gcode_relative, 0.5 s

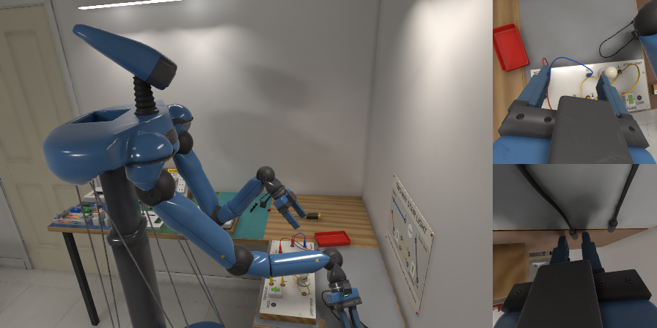R 650 -334 26, 14 -67 -73, 98 21 0, 24. L 550 25 223, 55 -30 -78, -47 -88 0, 78. Base. Camera 332 -1032 888, 2 93 -36, 100 -4 -6

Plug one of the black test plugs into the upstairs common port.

T1 G91 G1 X0.1 Y-0.3 Z-8.2
T2 G91 G1 X-0.2 Y0.3 Z0.7 A0.0 B0.0 C0.0 S89.1
